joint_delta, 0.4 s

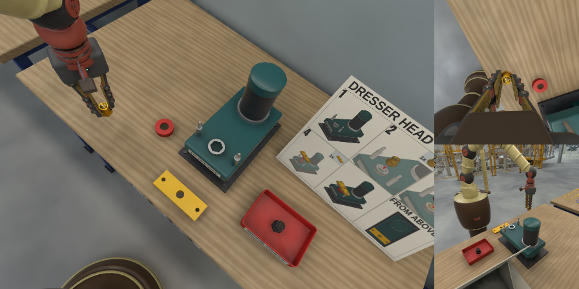R joints -45 21 28 86 0 44 -38, 462 432 977, 1 1 -100, 99 -13 1, 23. Torso joints 262. Camera 424 10 1514, 36 27 -89, 79 -60 13

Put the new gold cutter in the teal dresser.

R584438498546500522454490
